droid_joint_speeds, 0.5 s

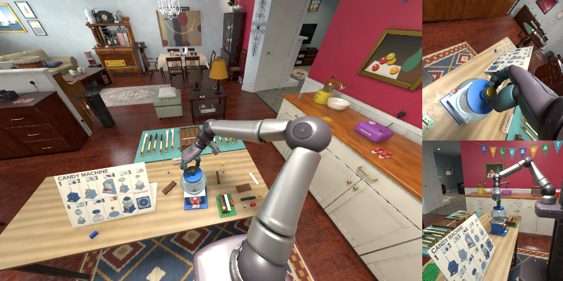R joints 40 45 65 97 -3 59 -87, 466 144 285, 0 1 -100, -25 97 0, 26, tips 16 26 125, 24 67 125, 6 66 125, -10 41 66, -21 39 59. Torso joints 755. Base. Camera 25 136 854, 73 -15 -66, -20 -98 0

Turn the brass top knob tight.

[0.26, -0.40, -0.04, 0.47, 0.34, -0.83, 0.63, 0.93, 0.006, 0.066, -0.025, -0.004, -0.035, -0.010, -0.001, -0.035, -0.012, 0.000, 0.000, -0.010, 0.001, 0.000, -0.010, 0.000, 0.000, 0.000, 0.000]
